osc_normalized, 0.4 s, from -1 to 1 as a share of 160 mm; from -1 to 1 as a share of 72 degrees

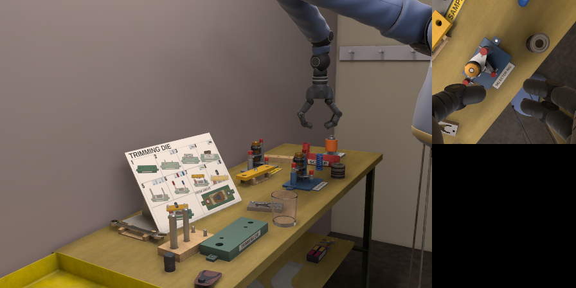R 372 -534 234, 0 -1 -100, -100 2 0, 47, tips 0 -35 160, 15 34 160, -15 34 160. Base. Camera 791 1245 573, 0 -98 -22, -100 1 -3

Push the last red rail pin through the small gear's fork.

[-0.065, 0.066, 0.072, 0.003, -0.005, 0.001, 0.37, 0.000, -0.003, -0.007, 0.000, 0.000, 0.000, 0.000, 0.000, 0.000, 0.000, 0.000, 0.000]
